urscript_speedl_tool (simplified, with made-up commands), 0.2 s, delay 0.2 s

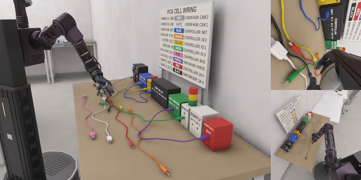R -169 371 1074, -10 72 -69, 99 0 -15, 11, tips 14 23 90, 15 56 92, 5 37 62, -8 34 55, -18 33 50. Base. Camera 417, -1 30 95, 100 2 0

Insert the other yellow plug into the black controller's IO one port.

speedl(in_tool([-0.003, 0.001, 0.006, 0.00, 0.00, 0.00]), a=5)
rq_move(218)
set_thumb([0.000, 0.000, 0.000])
set_index([0.000, 0.000, 0.000])
set_middle([0.000, 0.000, 0.000])
set_ring([0.000, 0.000, 0.000])
set_little([0.000, 0.000, 0.000])
set_base([-0.161, -0.078, 0.28])
